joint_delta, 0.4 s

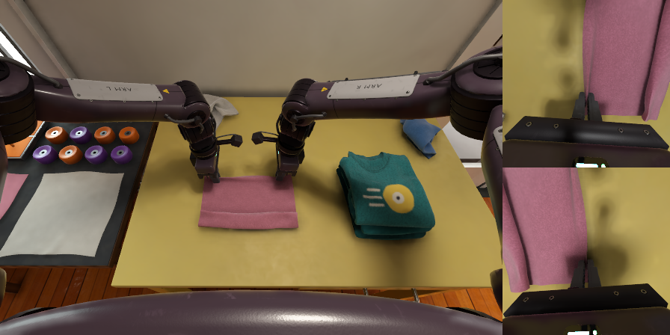R joints 93 19 -123 80 -55 14 63, 512 -86 798, -7 11 -99, 100 0 -7, 5. L joints 93 23 -122 82 -56 13 61, 504 106 797, -7 -11 -99, -100 1 7, 5. Torso joints 718. Base. Head 0 56. Camera 128 0 1417, 55 0 -83, 0 -100 0

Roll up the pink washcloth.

R531551519612487450542495 L531548519603485457542499 B500500500
